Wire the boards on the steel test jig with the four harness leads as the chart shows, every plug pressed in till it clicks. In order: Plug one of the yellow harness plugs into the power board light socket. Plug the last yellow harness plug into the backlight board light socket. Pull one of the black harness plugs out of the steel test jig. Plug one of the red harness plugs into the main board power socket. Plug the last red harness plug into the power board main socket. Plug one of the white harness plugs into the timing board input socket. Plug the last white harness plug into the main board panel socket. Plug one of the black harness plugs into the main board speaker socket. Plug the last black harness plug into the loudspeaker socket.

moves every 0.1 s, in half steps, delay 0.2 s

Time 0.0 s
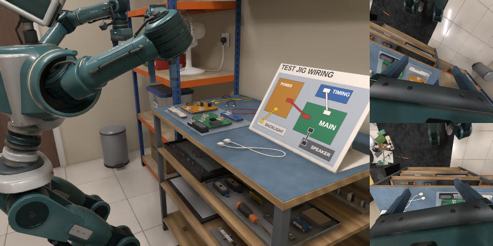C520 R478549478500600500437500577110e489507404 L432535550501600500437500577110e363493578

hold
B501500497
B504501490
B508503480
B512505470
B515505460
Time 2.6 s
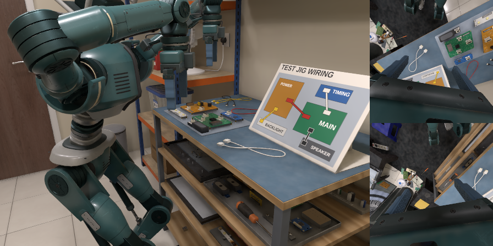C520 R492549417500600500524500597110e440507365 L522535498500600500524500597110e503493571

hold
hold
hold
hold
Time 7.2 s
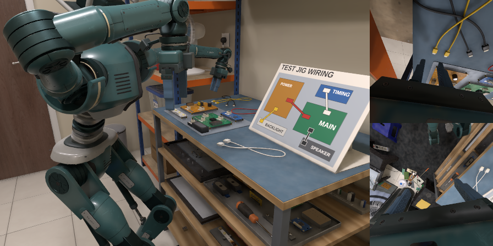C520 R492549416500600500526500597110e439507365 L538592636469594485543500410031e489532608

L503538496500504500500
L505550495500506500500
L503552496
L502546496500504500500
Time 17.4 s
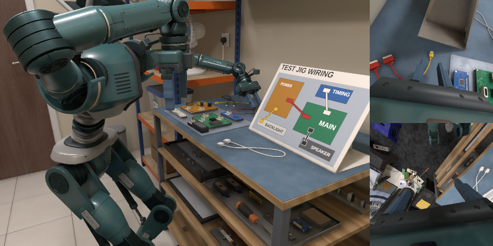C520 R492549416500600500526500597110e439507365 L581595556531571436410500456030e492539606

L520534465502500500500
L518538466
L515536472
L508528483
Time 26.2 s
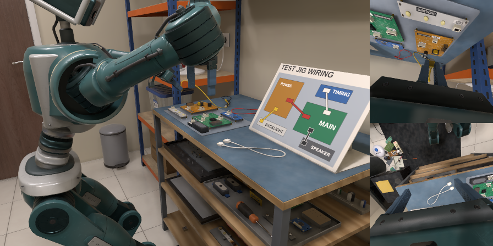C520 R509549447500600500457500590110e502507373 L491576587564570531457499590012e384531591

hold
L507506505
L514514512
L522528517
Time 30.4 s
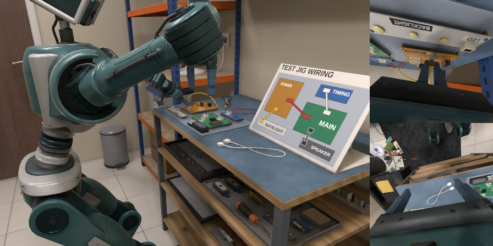C520 R509549447500600500457500590110e502507373 L500598592564567537457492590012e397536591

L498518502479500496500
L498518502488500499500
L498518500498500504500
L500520500507500507500
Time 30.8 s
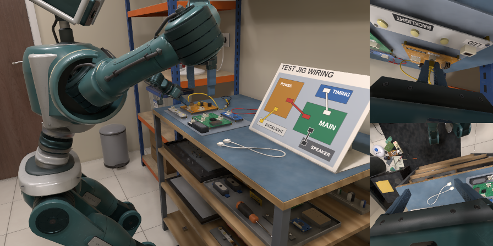C520 R509549447500600500457500590110e502507373 L500598593568568528457506590013e393537591

L500520498511498511500
L500520498516498514500
L500514498516500512500
L498514500505502505500
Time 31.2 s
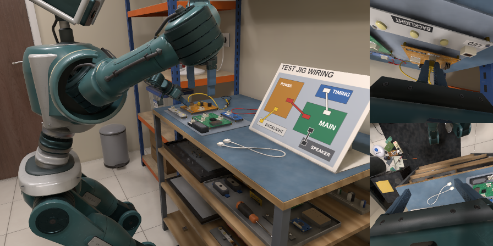C520 R509549447500600500457500590110e502507373 L500599592567568531456501590013e395537591

L498514500492502501500
L498514500488500499500
L498514500492500499500
hold
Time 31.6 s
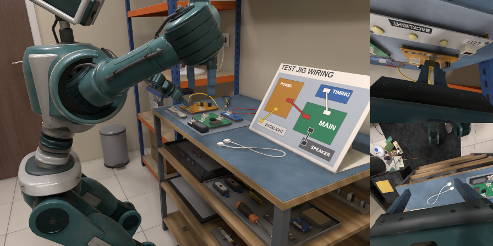C520 R509549447500600500457500590110e502507373 L500599592565568534457496590013e396537591

L498514500496500502500
hold
hold
L498508500
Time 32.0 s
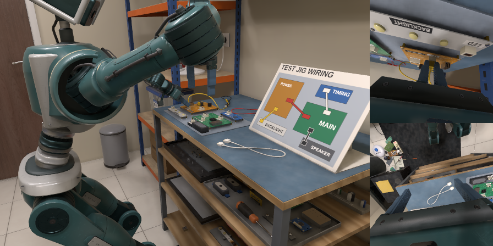C520 R509549447500600500457500590110e502507373 L500599592566568532457500590013e395537591

L500504500
L500500502
L500496502
hold
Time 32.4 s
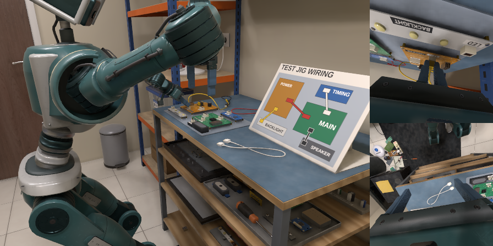C520 R509549447500600500457500590110e502507373 L500599592566568532457500590013e395537591

hold
hold
L500496502502498500507
hold
L500496502500500500510
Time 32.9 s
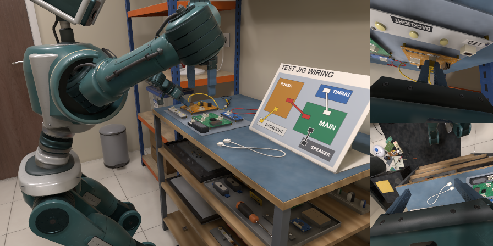C520 R509549447500600500457500590110e502507373 L500599592565569531457500590013e395537591

L500496502500500500509
hold
hold
L500500498500500500504
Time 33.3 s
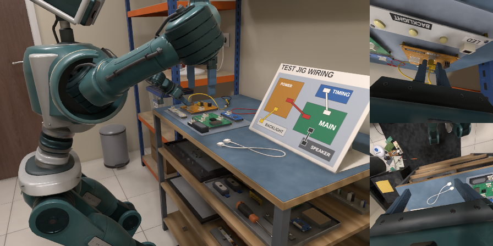C520 R509549447500600500457500590110e502507373 L500598593565569532456500590022e395536591

L498498498
L494490497
L487482493
L483470492
L479452490
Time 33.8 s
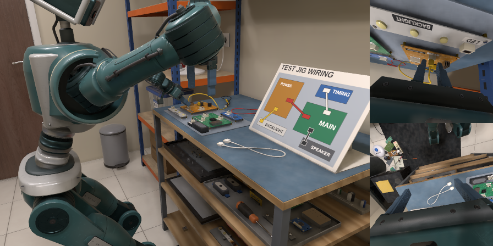C520 R509549447500600500457500590110e502507373 L500597592565569531456500590026e395536591

L476434489
L476420489
L481416490
L485420494
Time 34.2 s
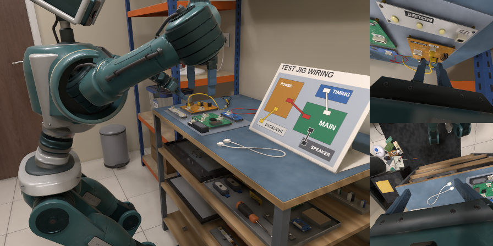C520 R509549447500600500457500590110e502507373 L495587590565569532456500590026e388534591

L491434495e488480497
L494454497
L496474498
L500490500
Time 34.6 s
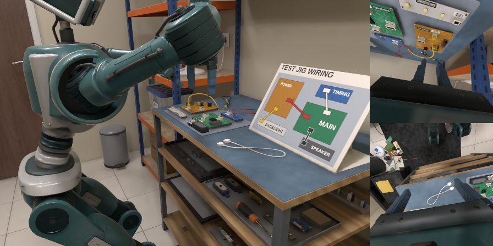C520 R509549447500600500457500590110e502507373 L492570588565569532456500590026e383530591

hold
L500500500
hold
B503501496
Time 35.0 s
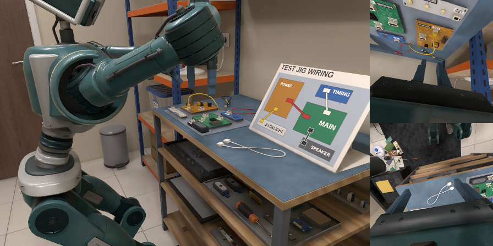C520 R509549447500600500457500590110e502507373 L491567588565569532456500590026e383529591

B509502483
B519502466
B528503451
L504502500500500500500 B534504440
B536504435
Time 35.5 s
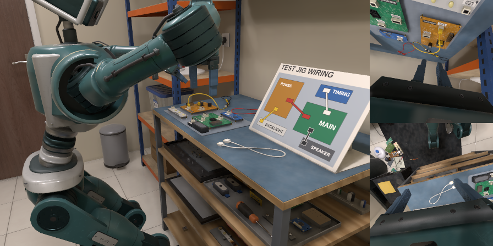C520 R511549444500600500461500592110e501507370 L500567586566569528461500592026e393529594

B536504435
B533504441
B527503452
B518502467
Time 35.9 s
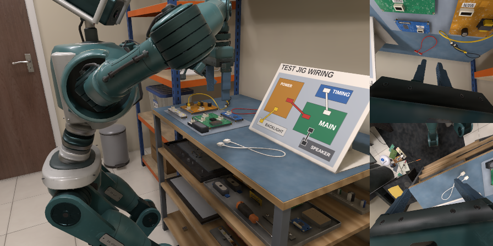C520 R521549432500600500479500598110e496507361 L537567573571569515479500598026e432529601

B508501484
hold
hold
hold
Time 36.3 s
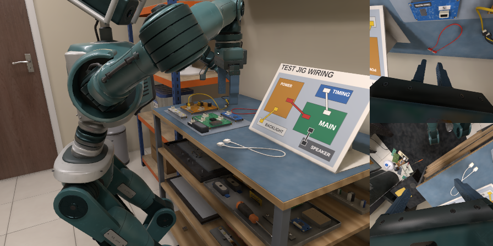C520 R525549424500600500490500600110e493507357 L556567563572569508490500599026e455529602

hold
hold
hold
L500500504496494498500
L501502510491486495500
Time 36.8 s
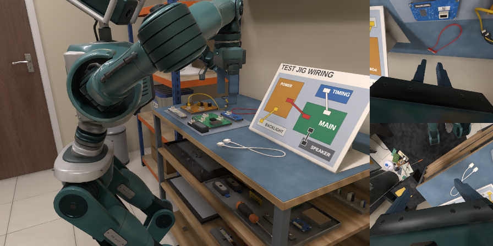C520 R524549424500600500490500599110e493507357 L555567563572569508489500599026e454529602

L502502518485476490500
L503502522478466485500
L505502528474456481500
L504504532469450480500
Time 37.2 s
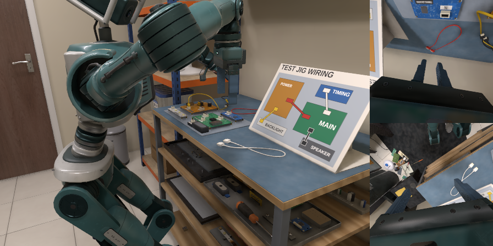C520 R524549424500600500490500599110e493507357 L556567565574567511479507598026e454530602

L504504534465448478500
L504504532465448478500
L504504530465448478500
L503506528465446476500
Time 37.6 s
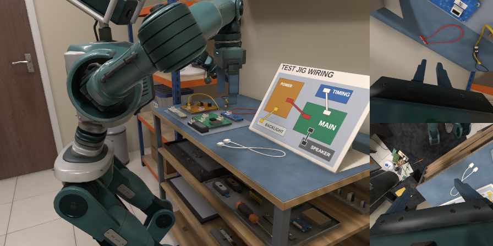C520 R525549424500600500490500599110e493507357 L557568572577560523450533580026e453532602

L501506528465446476500
L501504526465448476500e521500493
L501506526467448476500e523496493
L501506524469448474500e525502493
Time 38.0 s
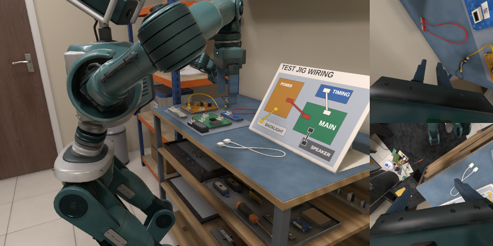C520 R524549424500600500490500599110e493507357 L557569578574555538433560544026e456534602

L501506524468448472500
L501506524468448472500
L499508524468448472500
L501510524470448469500
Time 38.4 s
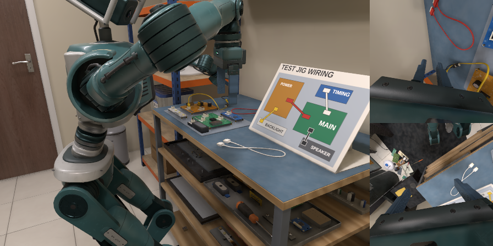C520 R525549424500600500490500599110e493507357 L558570583567552552438579500026e461534600

L501510524472448469500
L499510524474448469500
L499512524476448467500
L499514526478448466500
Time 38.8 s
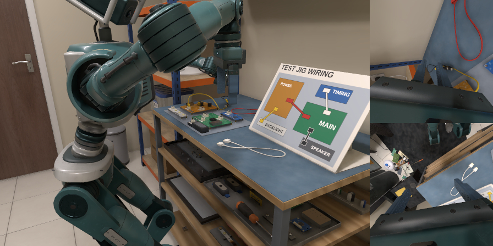C520 R525549424500600500490500599110e493507357 L558572589556552565465585461026e467537598

L499514526478446466500
L499516526478446464500
L499516528479448462500e521512487
L498518531482448464500e521508487
